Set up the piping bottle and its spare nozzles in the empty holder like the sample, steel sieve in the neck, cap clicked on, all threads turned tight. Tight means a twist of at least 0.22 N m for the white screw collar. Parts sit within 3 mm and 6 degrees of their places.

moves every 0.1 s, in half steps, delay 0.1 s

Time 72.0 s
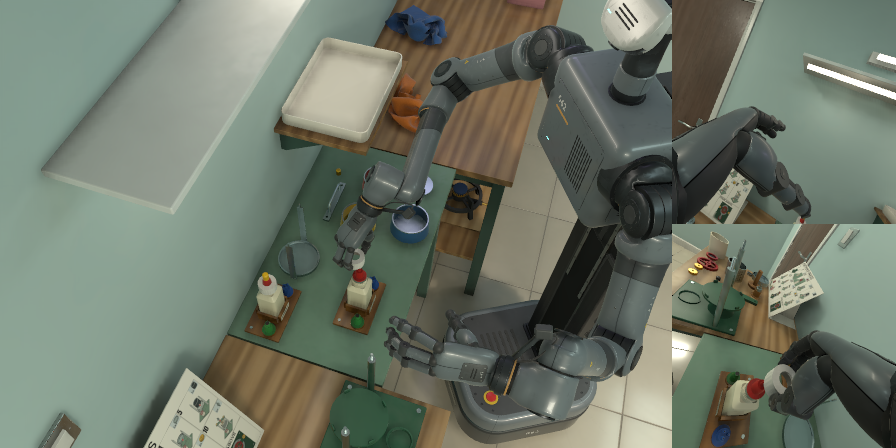C554 R499837468499600499428498431039t517520623i526575625m506575624r487542557e564780562 L528744374451531582585536538096t517513622i529394624m506393625r482393621e626797387

L502486500e500488500
R500498500 L502490500e500492500
L500494500
hold
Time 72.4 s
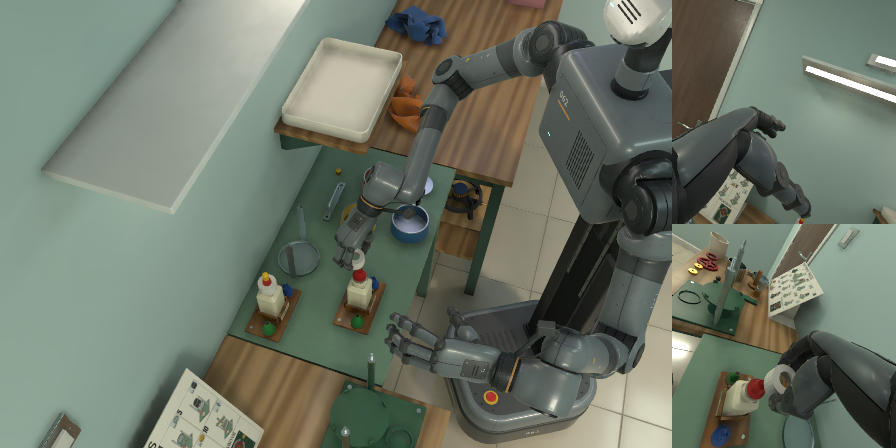C554 R499837468499600499427498431039t517520623i526575625m506575624r487542557e564778561 L528741374451531582585536538096t517513622i529394624m506393625r482393621e625794387

hold
hold
R511506491498500500500
R521512483496500498500
R517518487
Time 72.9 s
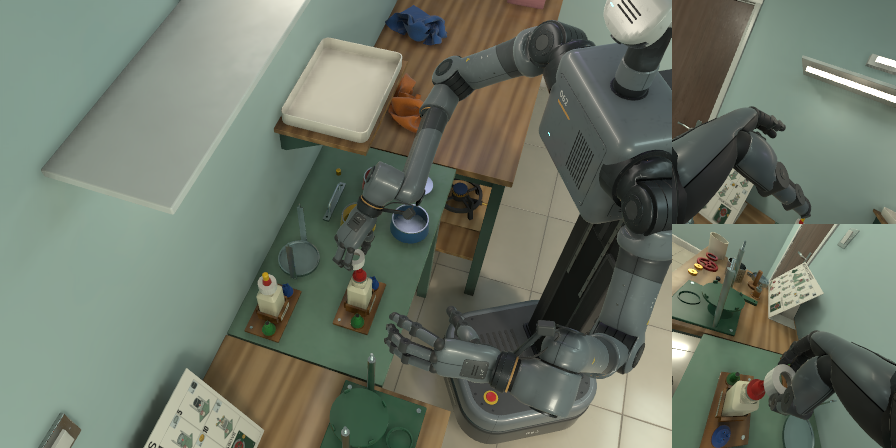C554 R501838466499600498427498431039t517520623i526575625m506575624r487542557e565780561 L527741374451531582585536538096t517513622i529394624m506393625r482393621e625794387

R506520494
R500522500
R500522500
R500520500
